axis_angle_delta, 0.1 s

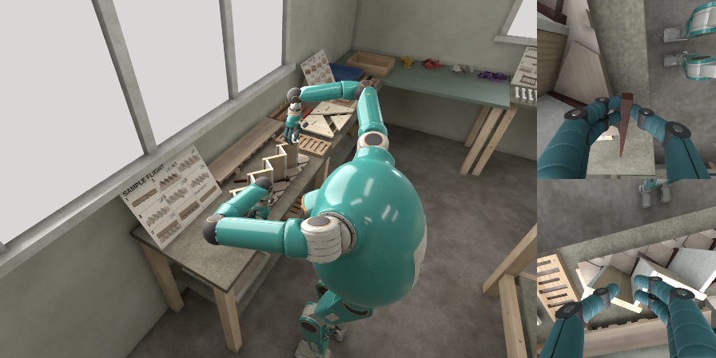R 451 -397 239, 0 0 -100, 19 98 0, 20, tips 0 -19 145, 12 18 147, -12 18 146. L 389 38 56, 9 11 -99, -98 21 -7, 7, tips 0 12 145, 12 -13 147, -12 -13 146. Base. Camera -98 733 1064, 40 -65 -65, -86 -52 -1

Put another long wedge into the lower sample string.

right position: 0.0 0.0 0.0; gripper: 2.0; thumb: 0.0 0.0 0.0; index: 0.0 0.0 0.0; middle: 0.0 0.0 0.0
left position: -0.2 -3.2 0.3; rotation: 0.00 0.00 -1.00 6.0; gripper: 0.0; thumb: 0.0 -2.3 -1.2; index: 0.0 2.0 -0.9; middle: 0.0 1.9 -0.9
base: 0.0 0.0 0.0
